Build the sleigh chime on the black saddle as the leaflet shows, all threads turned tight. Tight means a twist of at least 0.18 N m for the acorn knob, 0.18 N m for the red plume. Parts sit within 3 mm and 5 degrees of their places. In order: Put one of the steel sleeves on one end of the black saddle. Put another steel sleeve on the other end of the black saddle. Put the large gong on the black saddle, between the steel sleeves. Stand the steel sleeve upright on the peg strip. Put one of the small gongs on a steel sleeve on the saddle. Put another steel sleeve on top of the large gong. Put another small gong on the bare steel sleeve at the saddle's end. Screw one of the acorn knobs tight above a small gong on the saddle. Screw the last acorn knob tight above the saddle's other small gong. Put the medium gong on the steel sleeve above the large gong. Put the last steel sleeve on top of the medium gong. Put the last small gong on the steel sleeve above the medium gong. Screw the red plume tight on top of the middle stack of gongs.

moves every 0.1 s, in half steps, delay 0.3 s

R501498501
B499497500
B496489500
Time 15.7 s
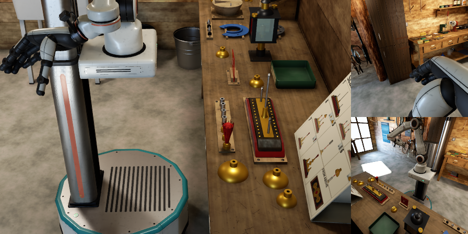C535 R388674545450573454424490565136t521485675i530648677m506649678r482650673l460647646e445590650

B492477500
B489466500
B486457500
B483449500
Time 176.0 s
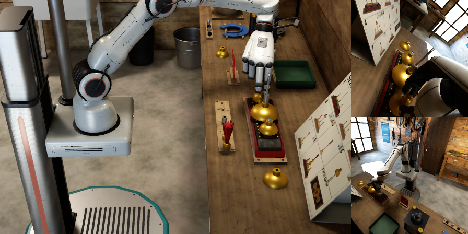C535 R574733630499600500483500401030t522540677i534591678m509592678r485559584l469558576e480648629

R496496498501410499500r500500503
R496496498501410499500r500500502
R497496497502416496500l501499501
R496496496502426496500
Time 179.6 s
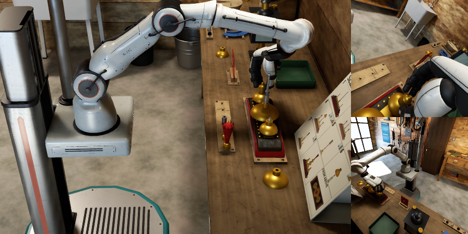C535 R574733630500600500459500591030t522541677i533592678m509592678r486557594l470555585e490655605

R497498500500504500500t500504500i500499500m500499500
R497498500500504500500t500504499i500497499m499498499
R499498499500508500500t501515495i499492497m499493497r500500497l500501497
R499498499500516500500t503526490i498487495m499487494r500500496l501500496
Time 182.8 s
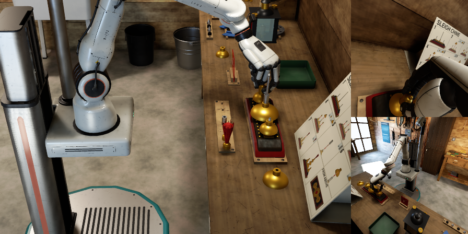C535 R574734630501600501572500430015t521548676i534585678m509584677r486560580l469560572e453630618

hold
R499496499500510503500
R499496499501522501500
R499496501500534500500
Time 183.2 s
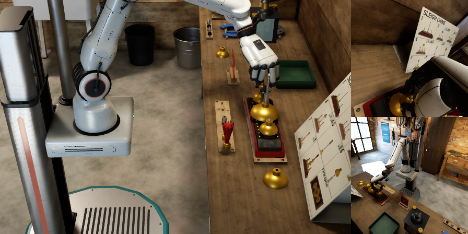C535 R574734630501600500558500418015t520548676i534585678m509584678r486560580l469560572e459633621

R499496501500542500500
R500496500501548501500t505527490r500501499
R499496499501548501500
R499496499500548503500
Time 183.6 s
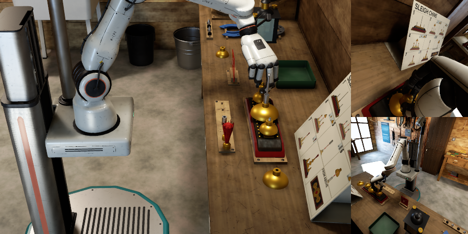C535 R574734630501600500541500409015t520548676i534585678m509584678r486560580l469560572e462635623

R499496499500544503500
R499498499500528500500
Rt508527490
R496496498501502501500
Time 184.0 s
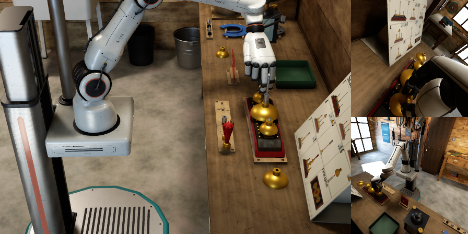C535 R574734630500600500507500400015t519548676i534584678m509585678r486561579l469560572e472641627

hold
hold
R497496500500510500500
R499496499500522500500t509528490i497485495
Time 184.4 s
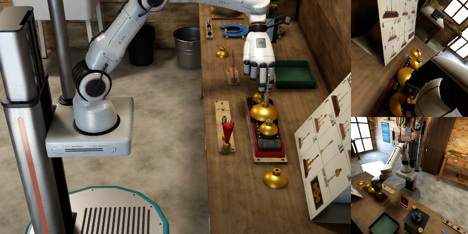C535 R574734630500600500499500400016t519548676i534584678m509585678r486561579l469560572e475644628

R499496499500532500500
R497498497501538499500
R497498497503544500500
R497498497501542501500t511528490
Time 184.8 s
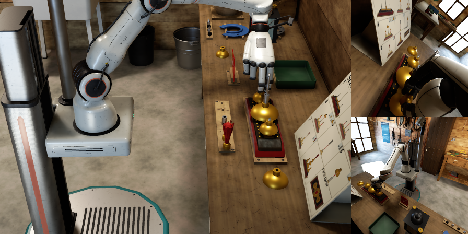C535 R574734630500600499489499401016t518548676i534584678m509585678r486561579l469560572e477646628

R497498500501528501500
hold
R496498498t514528490m499484493
hold
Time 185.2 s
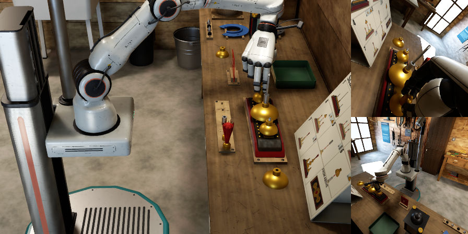C535 R574734630500600500461500408016t517548676i534583678m509586678r486561579l469560572e485653629

R497498500500500500500t511521493i497489496m499488495
R499496499500490500500t503507499i499496499m500496499
R499494499500480500500t499500500i500501500m500501500
R497494500501474499500t500499500i500501500m500501500
R497492500501476499500t500499500i500501500m500502500
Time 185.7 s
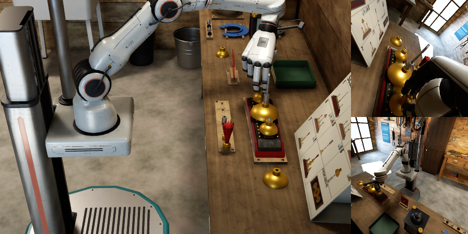C535 R574734630500600500460500408016t517548676i534584678m509586678r486561579l469560572e486654630

R497478497500484500500t500498499i500501499m500502499
R497462497500496500500t501494499i500505499m500506499r500499502l500499502
R493448493500512500500t503490500i500512499m500510499r500496504
R486444485500524500500t503490501i499512500m500510500r500499507l501497507
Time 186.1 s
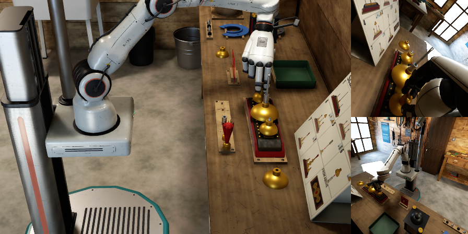C535 R574733630500600500476500403021t517546676i534587679m509588679r486561579l469560572e481650629

R476460471500540500500t503494501i499507501r500499505l502496506
R462478459500554500500r500499509l501498507
R451498447501562501500l501499505
R444508440500562503500r500500505l500501504
